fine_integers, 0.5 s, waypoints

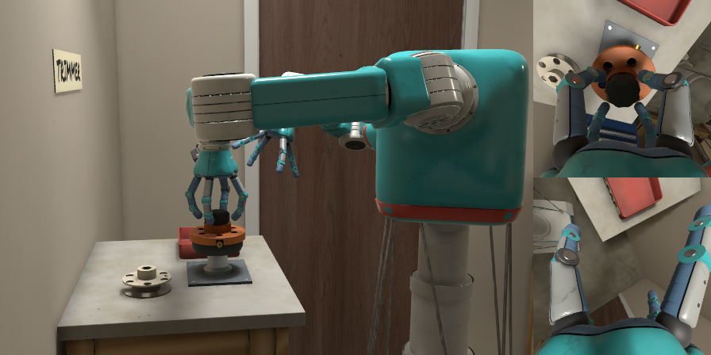R 432 -181 168, 29 32 -90, 72 -70 -1, 126, tips 0 -73 123, 96 0 108, 0 73 123, -97 0 108. L 429 169 122, -1 0 -100, 2 -100 0, 60, tips 0 36 123, 36 0 123, 0 -37 123, -36 0 123. Base. Camera 19 1260 388, 27 -95 -16, -96 -27 0
43229,-18134,16776,-26694,-11223,-5987,12610,0,-7257,12337,9648,0,10826,0,7257,12335,-9651,0,10832,42893,16858,12182,-31396,-324,187,5954,0,3643,12262,3622,0,12267,0,-3652,12300,-3613,0,12252,0,0,0

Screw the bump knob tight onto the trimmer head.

43213,-18112,16779,-26695,-11224,-5985,12610,0,-7190,12310,9552,0,10874,0,7247,12342,-9657,0,10857,42832,16806,12100,-26819,-16211,132,5999,0,3652,12260,3633,0,12260,0,-3717,12292,-3624,0,12245,6,0,0
